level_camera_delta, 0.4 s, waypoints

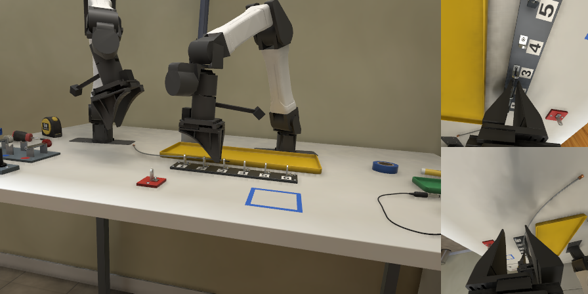R -271 118 796, 34 94 -7, 25 -1 97, 40. L 3 177 734, -2 100 1, -21 0 -98, 11. Camera 210, 1 20 98, 100 -5 0

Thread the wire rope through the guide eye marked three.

R500500500500500500500 L484500503500500498500
